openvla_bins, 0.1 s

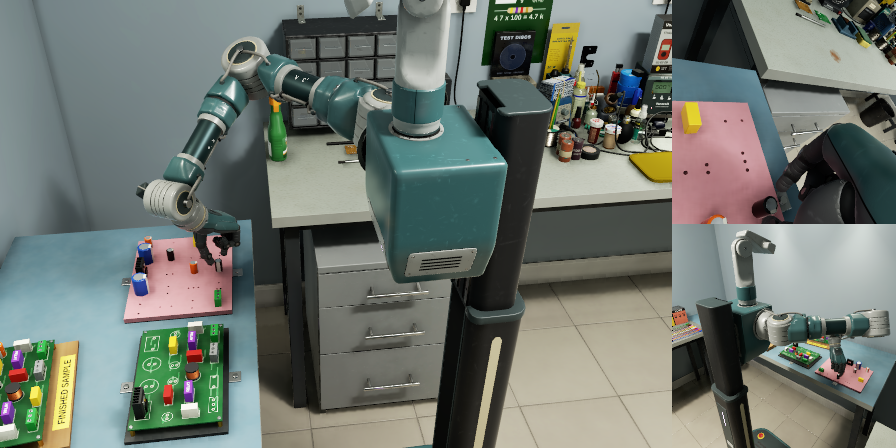R -250 64 1400, 1 82 57, 60 -46 65, 12, tips 15 27 124, 15 66 126, 6 44 75, -10 40 66, -21 39 59. Base. Camera 885, 0 -83 -56

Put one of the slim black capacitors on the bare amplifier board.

128 130 130 128 128 128 31 128 129 128 128 126 128 128 128 128 128 128 128 128 128 128 128 128 128
